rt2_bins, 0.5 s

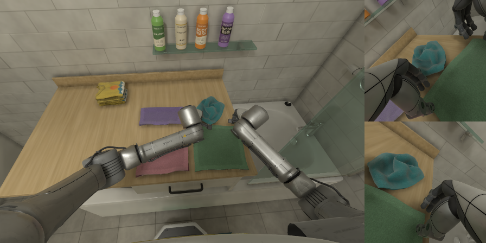R 615 -331 900, 0 0 -100, 98 -21 0, 36, tips 14 25 134, 25 77 135, 6 77 135, -11 77 131. L 626 -125 900, 0 -1 -100, -93 37 0, 35, tips 14 -25 134, 25 -76 135, 7 -77 135, -11 -77 131. Base. Head -5 52. Camera 131 -8 1593, 61 -5 -79, -8 -100 0

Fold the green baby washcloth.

0 125 127 116 128 128 128 166 128 128 128 128 128 128 128 128 128 128 128 128 126 128 115 128 128 128 168 128 128 128 128 128 128 128 128 128 128 128 128 128 128 128 128 128
